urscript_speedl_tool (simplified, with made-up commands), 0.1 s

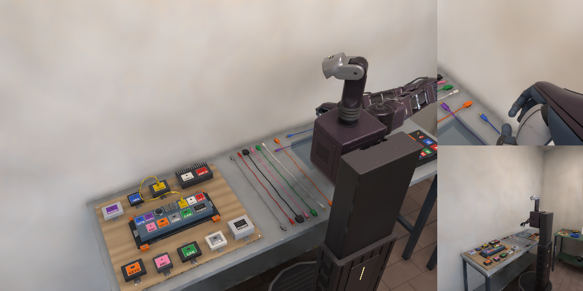R 398 1137 1462, -36 93 6, -56 -27 79, 5, tips 15 27 91, 15 52 92, 5 37 62, -8 34 55, -18 33 50. Base. Camera 1311, -4 65 75, 100 6 0

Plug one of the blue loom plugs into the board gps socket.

speedl(in_tool([0.068, -0.048, 0.025, 0.36, 0.69, 0.76]), a=5)
rq_move(238)
set_thumb([0.000, 0.000, 0.000])
set_index([0.000, 0.000, 0.000])
set_middle([0.000, 0.000, 0.000])
set_ring([0.000, 0.000, 0.000])
set_little([0.000, 0.000, 0.000])
set_base([0.000, 0.000, 0.00])
